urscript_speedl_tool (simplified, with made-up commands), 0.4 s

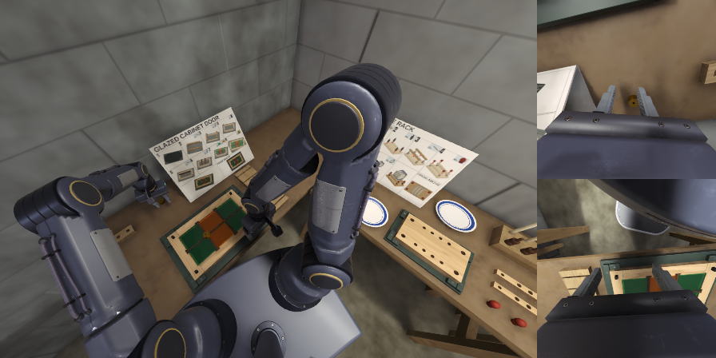R -30 634 240, 0 100 0, -71 0 -70, 91. L -484 733 394, 0 100 0, -87 0 -49, 40. Base. Camera 768, 0 81 58, 100 0 0

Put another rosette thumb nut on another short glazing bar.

right: speedl(in_tool([0.000, 0.000, 0.000, 0.00, 0.00, 0.00]), a=5)
right: rq_move(43)
left: speedl(in_tool([-0.100, 0.045, 0.026, -0.01, -0.01, -0.55]), a=5)
left: rq_move(163)
set_base([0.000, 0.000, 0.000])
